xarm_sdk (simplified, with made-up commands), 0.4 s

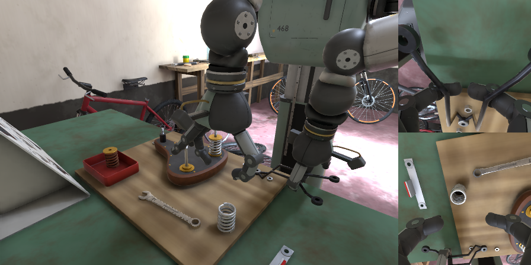R 598 52 143, 0 -1 -100, -9 -100 1, 50, tips 0 -35 130, 23 101 131, 0 33 132, -23 102 129. L 383 135 32, -11 -13 -99, 99 -9 -10, 6, tips 0 13 129, 23 -102 129, 0 -11 131, -23 -102 129. Base. Camera 891 248 368, -70 -59 -40, -65 76 0
right.set_servo_cartesian([598.3, 52.1, 143.2, 179.7, -0.1, -5.1])
right.set_gripper_position(339)
right.move_thumb(0.0, -34.8, 130.3)
right.move_index(23.0, 100.8, 130.8)
right.move_middle(0.0, 33.1, 132.1)
right.move_ring(-23.0, 102.3, 129.0)
left.set_servo_cartesian([383.4, 135.1, 31.6, -174.2, 8.1, 85.7])
left.set_gripper_position(39)
left.move_thumb(0.0, 12.6, 128.9)
left.move_index(23.0, -102.5, 128.9)
left.move_middle(0.0, -10.9, 130.5)
left.move_ring(-23.0, -102.5, 129.2)
base.move(0.0, 0.0, 0.0)

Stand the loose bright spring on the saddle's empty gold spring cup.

right.set_servo_cartesian([597.9, 72.1, 99.4, 180.0, -0.2, -5.1])
right.set_gripper_position(344)
right.move_thumb(0.0, -34.9, 130.3)
right.move_index(23.0, 103.0, 128.7)
right.move_middle(0.0, 33.4, 132.2)
right.move_ring(-23.0, 102.4, 128.9)
left.set_servo_cartesian([383.8, 134.6, 31.8, -174.2, 8.0, 85.7])
left.set_gripper_position(33)
left.move_thumb(0.0, 12.2, 128.9)
left.move_index(23.0, -102.3, 129.2)
left.move_middle(0.0, -10.4, 130.1)
left.move_ring(-23.0, -103.1, 129.4)
base.move(0.0, 0.1, 0.0)
